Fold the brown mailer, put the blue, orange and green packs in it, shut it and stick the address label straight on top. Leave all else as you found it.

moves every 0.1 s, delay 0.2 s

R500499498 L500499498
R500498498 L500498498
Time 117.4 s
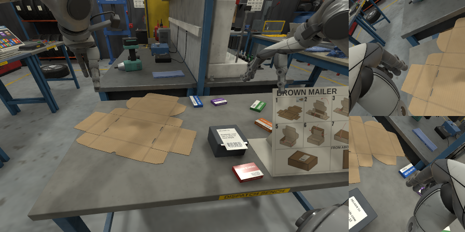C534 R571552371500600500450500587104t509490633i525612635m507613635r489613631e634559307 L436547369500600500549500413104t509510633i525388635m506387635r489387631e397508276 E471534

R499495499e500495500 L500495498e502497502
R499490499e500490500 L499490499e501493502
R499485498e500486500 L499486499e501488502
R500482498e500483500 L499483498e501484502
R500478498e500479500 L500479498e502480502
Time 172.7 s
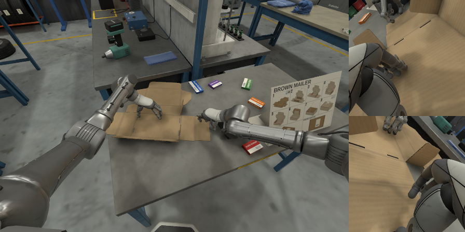C550 R541675382490599514426483565034t514515623i516582624m507547580r489544572e617598297 L462674395505600496400505501104t509511632i525388635m506389635r489387631e426612316 E503549

R495488500t502513498
R494486500t502514498 Lm500510502
R492484501t503515497
R491480501t503515497
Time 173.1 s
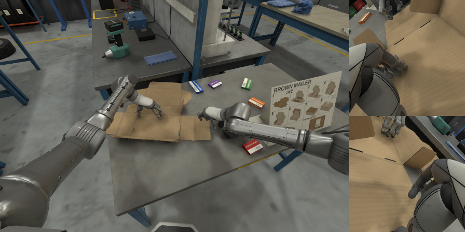C550 R540672381490598514426483565033t514515623i516582624m507547580r489544572e618596297 L461674395505600496400505500104t509511632i525388635m507389635r489387631e426612316 E503549

R488475501t503516497 Lm500509502
R484469502t503515497
R480464502
R476462503e496483514 Lm500509502
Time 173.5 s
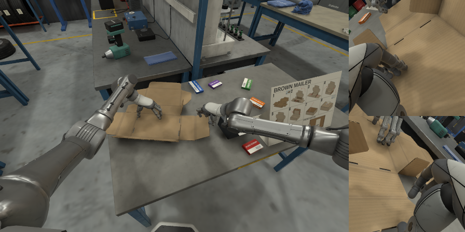C550 R538663381490598514426483566027t515522622i516582624m507547580r489544572e620593298 L461674395505600496400505501104t509511632i525388635m506388635r489387631e426612316 E503549

R473463503t501505499
R469466503t500502500 Lm500509502
R466470503t500499501
R463474503t499497501 Lm500508502
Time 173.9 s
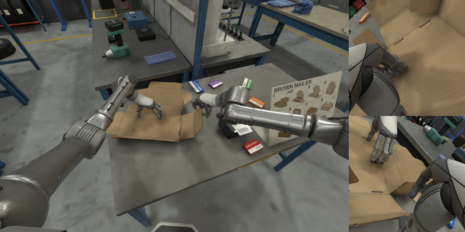C550 R529648382490598514427483566020t516529620i516582624m507547580r489544572e619587302 L462674395505600496400505501104t509511632i525388635m506388635r489387631e426612316 E503549

R465478503t499496501
R484480501t499496501
R508481499t499496501 Lm500508503
R523482498t499496501
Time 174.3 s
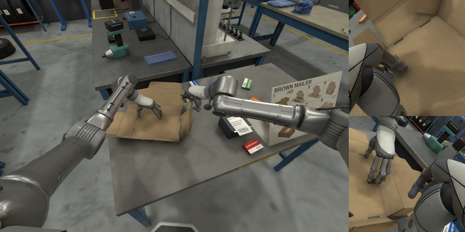C550 R516638383489598514427483566024t516525621i516582624m507547580r489544572e613585309 L462674395504600496400504501104t509511632i525388635m507388635r489387631e426612316 E503549

R524483498t499496500
R515489500
hold
hold
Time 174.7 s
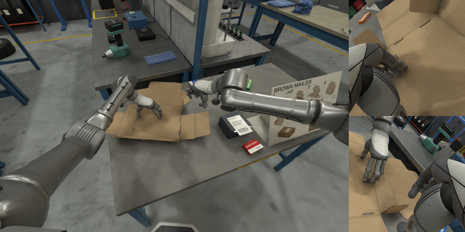C550 R524631382489598515427482566028t515520622i516582624m507547580r489544572e618579307 L462674395505600496400505501104t509510632i525388635m506388635r489387631e426612316 E503549

R498500500
L498510495m500508502
L498499494
L500488491499500503500
